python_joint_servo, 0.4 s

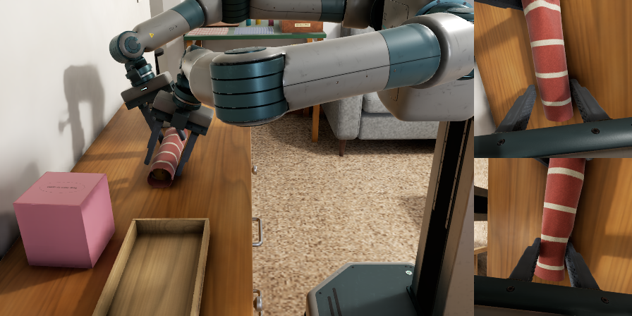R joints 95 8 -113 56 -54 88 -47, 659 -37 33, -38 8 -92, 92 0 -38, 44. L joints 89 34 -98 110 64 -74 -9, 656 113 33, 38 -7 -92, -92 0 -39, 65. Torso joints 615. Base. Camera 443 1077 499, 4 -90 -42, -100 -3 -2
right.servo_j([1.659, 0.134, -1.972, 0.974, -0.944, 1.532, -0.825])
right.gripper.move(0.044)
left.servo_j([1.556, 0.586, -1.705, 1.927, 1.121, -1.291, -0.159])
left.gripper.move(0.065)
torso.move(0.615)
base.move(0.000, 0.000, 0.000)

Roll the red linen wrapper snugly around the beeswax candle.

right.servo_j([1.635, 0.075, -1.958, 0.794, -0.900, 1.668, -0.907])
right.gripper.move(0.061)
left.servo_j([1.559, 0.458, -1.719, 1.883, 1.096, -1.354, -0.075])
